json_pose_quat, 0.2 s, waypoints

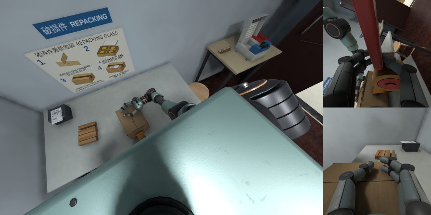R 484 27 143, 0 99 -13, 100 1 1, 13, tips 0 -15 145, 12 14 146, -12 15 147. L 142 7 127, 25 -97 -2, -28 -6 -96, 16, tips 0 18 145, 12 -18 147, -12 -14 146. Base. Camera 101 -32 821, 37 -24 -90, -54 -84 0
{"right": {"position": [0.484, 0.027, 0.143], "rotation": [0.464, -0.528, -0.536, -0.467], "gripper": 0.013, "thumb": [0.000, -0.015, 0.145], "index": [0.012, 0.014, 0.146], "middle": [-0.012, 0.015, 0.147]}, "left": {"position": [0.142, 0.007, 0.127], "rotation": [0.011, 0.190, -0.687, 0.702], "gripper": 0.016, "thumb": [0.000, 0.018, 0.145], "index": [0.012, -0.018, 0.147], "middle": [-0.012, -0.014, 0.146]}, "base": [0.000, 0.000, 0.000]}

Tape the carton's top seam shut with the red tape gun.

{"right": {"position": [0.485, 0.024, 0.140], "rotation": [0.465, -0.533, -0.533, -0.464], "gripper": 0.012, "thumb": [0.000, -0.016, 0.145], "index": [0.012, 0.014, 0.147], "middle": [-0.012, 0.014, 0.147]}, "left": {"position": [0.145, 0.007, 0.134], "rotation": [-0.008, 0.178, -0.687, 0.705], "gripper": 0.001, "thumb": [0.000, -0.006, 0.134], "index": [0.012, 0.006, 0.136], "middle": [-0.012, -0.001, 0.140]}}
